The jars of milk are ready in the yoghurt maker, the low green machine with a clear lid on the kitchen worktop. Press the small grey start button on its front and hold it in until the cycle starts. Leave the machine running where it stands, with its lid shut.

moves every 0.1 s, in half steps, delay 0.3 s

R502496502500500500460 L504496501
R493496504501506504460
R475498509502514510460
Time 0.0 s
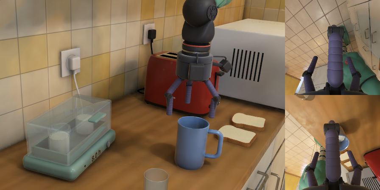C519 R532577447500600500416500554102e594470490 L623566380500600500416500554102e697462403

R456500515503524516500
R441502521503532522460 L502498500
R431504523503538526460
R430506525504542528460
R427510524506542529460
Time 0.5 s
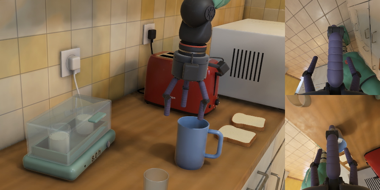C519 R529577449496600501419497559080e593470490 L623566380500600500416500554102e697462403

R428514526506542529460
R428518526506542529460
R430522525504542530469
R432526525504542530500
R434530524504542530500
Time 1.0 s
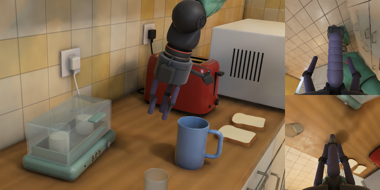C519 R513580454478597509442480579022e590474489 L623566380500600500416500554102e697463403

R438536524506542529500
R442542525506542529500
R448548523506542529500
R456554522504542530500
R467554517504538528500
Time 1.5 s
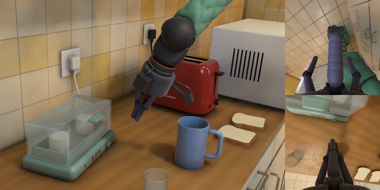C519 R499587459465591520472469591002e585482486 L623566380500600500416500554102e697463403

R478550513505532523500
R490534508504522518500
R497518505
hold
R503500503500502502500
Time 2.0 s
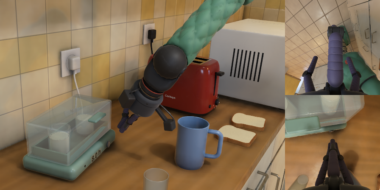C519 R491597462457584534502464593002e579494480 L623566380500600500416500554102e697463403

hold
hold
hold
hold
hold
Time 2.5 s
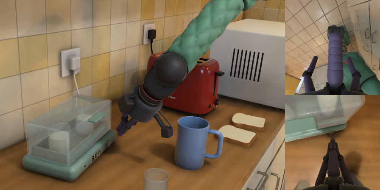C519 R490599463455582536507463593002e578497479 L623566380500600500416500554102e697462403

R506492501
hold
R506492501
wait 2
R501520504500502500500
R497544505
